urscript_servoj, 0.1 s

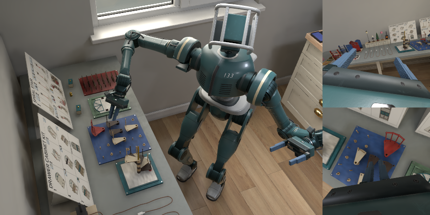R joints 66 85 -78 116 -115 53 35, 469 -386 105, 54 5 -84, 9 -100 0, 15. L joints -17 29 69 123 112 -79 115, 319 435 287, 86 -51 -7, -49 -77 -41, 110. Torso joints 371. Base. Camera 1294 454 1411, -58 -38 -73, -58 82 4
servoj([1.1554, 1.4759, -1.3558, 2.0301, -2.0114, 0.9165, 0.6035]) # right
rq_move(220) # right
servoj([-0.2957, 0.5065, 1.2099, 2.1386, 1.9515, -1.3835, 2.0020]) # left
rq_move(0) # left
set_torso([0.371])
set_base([0.000, 0.000, 0.0000])

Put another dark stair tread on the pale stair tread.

servoj([1.1498, 1.4633, -1.3590, 2.0165, -2.0188, 0.9106, 0.6055]) # right
set_base([0.000, 0.000, 0.0001])
